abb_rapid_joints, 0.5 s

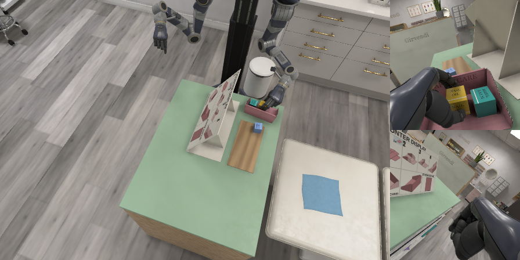R joints 93 17 -32 119 73 -99 -45, 364 -356 217, 39 16 -91, 84 35 42, 0, tips 21 44 81, 18 48 125, 6 43 74, -10 41 66, -23 39 60. L joints 10 -12 27 105 63 -62 -43, 420 265 51, 35 -42 -83, -93 -4 -37, 40, tips 14 -18 124, 24 -73 126, 6 -74 125, -10 -43 56, -22 -41 51. Torso joints 647. Base. Camera 1375 147 1209, -49 -15 -86, -32 95 2
T_ROB_R: MoveAbsJ [92.7,17.5,-32.3,119.5,72.7,-99.2,-45.0], vmax, fine, tool0;
T_ROB_R: g_MoveTo 0.0;
T_ROB_R: Set_thumb [21.3,43.8,80.6];
T_ROB_R: Set_index [17.7,47.6,124.5];
T_ROB_R: Set_middle [5.9,43.3,74.5];
T_ROB_R: Set_ring [-10.0,40.6,65.9];
T_ROB_R: Set_little [-22.5,38.5,60.1];
T_ROB_L: MoveAbsJ [9.9,-12.4,27.3,104.6,63.4,-62.5,-43.3], vmax, fine, tool0;
T_ROB_L: g_MoveTo 40.2;
T_ROB_L: Set_thumb [13.7,-18.2,124.2];
T_ROB_L: Set_index [23.5,-73.1,125.5];
T_ROB_L: Set_middle [6.4,-73.7,124.8];
T_ROB_L: Set_ring [-10.5,-42.6,56.0];
T_ROB_L: Set_little [-21.9,-41.4,50.9];
Set_torso [646.6];
Set_base [0.0,0.0,0.0];

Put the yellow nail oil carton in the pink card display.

T_ROB_R: Set_thumb [22.0,44.4,80.7];
T_ROB_R: Set_index [17.3,48.3,124.3];
T_ROB_R: Set_middle [5.9,43.3,74.4];
T_ROB_R: Set_ring [-10.0,40.6,65.8];
T_ROB_R: Set_little [-22.3,38.5,60.4];
T_ROB_L: MoveAbsJ [9.9,-12.9,26.6,101.4,65.2,-60.1,-46.8], vmax, fine, tool0;
T_ROB_L: g_MoveTo 41.7;
T_ROB_L: Set_thumb [13.7,-16.5,124.3];
T_ROB_L: Set_index [23.8,-74.9,125.6];
T_ROB_L: Set_middle [6.5,-75.5,125.0];
T_ROB_L: Set_ring [-10.7,-42.9,55.9];
T_ROB_L: Set_little [-21.5,-41.4,50.8];
Set_base [0.1,0.1,0.0];
